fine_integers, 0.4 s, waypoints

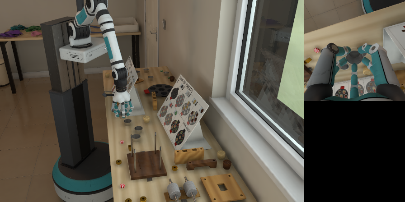R 502 -244 943, 1 0 -100, 55 83 0, 43, tips 0 -29 146, 28 -9 146, 18 24 147, -17 24 146, -27 -9 146. Base. Camera 1280 -1492 1773, -38 80 -46, 91 42 0
50166,-24363,94260,9063,30026,40,4271,0,-2905,14632,2776,-931,14598,1788,2396,14670,-1700,2364,14648,-2741,-873,14596,0,0,0

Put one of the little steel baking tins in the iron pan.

59234,-15646,102637,11915,29056,13,2812,0,-2455,14453,2326,-805,14416,1285,1995,14468,-1395,1865,14447,-2226,-712,14387,-12,9,0
